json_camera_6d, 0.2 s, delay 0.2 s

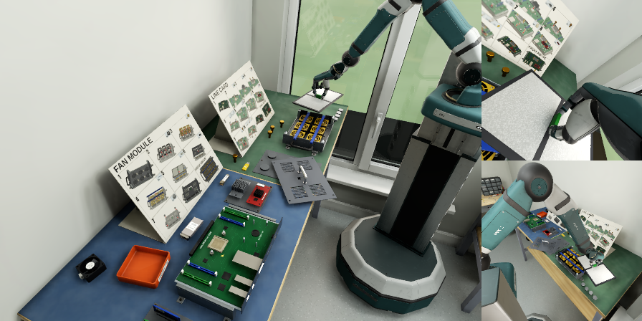R 385 -324 1568, 0 78 62, -74 -41 52, 13, tips 15 26 124, 16 64 126, 7 45 63. Base. Camera 832, 0 -79 -62
{"arm": {"position": [0.385, -0.324, 1.568], "rotation": [-0.668, 0.461, -0.584, -0.744, -0.414, 0.524], "gripper": 0.013, "thumb": [0.015, 0.026, 0.124], "index": [0.016, 0.064, 0.126], "middle": [0.007, 0.045, 0.063]}, "base": [0.000, 0.000, 0.000]}

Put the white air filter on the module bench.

{"arm": {"position": [0.418, -0.373, 1.634], "rotation": [-0.757, 0.407, -0.511, -0.653, -0.472, 0.592], "gripper": 0.000, "thumb": [0.017, 0.042, 0.120], "index": [0.018, 0.049, 0.121], "middle": [0.007, 0.045, 0.063]}, "base": [0.000, 0.000, 0.000]}
